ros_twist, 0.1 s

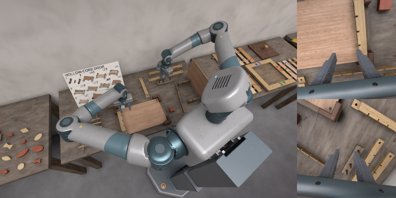R 571 -202 959, 1 0 -100, 100 7 1, 40. L 518 197 926, 0 0 -100, 26 97 0, 56. Base. Camera 15 349 1904, 42 -31 -85, -57 -82 2

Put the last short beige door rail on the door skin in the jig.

right_twist: {linear: {x: -0.189, y: -0.173, z: -0.025}, angular: {x: 0.06, y: 0.04, z: -1.47}}
right_gripper: {position: 0.040}
left_twist: {linear: {x: 0.136, y: -0.242, z: 0.001}, angular: {x: 0.00, y: 0.00, z: 0.00}}
left_gripper: {position: 0.056}
cmd_vel: {linear: {x: 0.000, y: 0.000}, angular: {z: 0.00}}
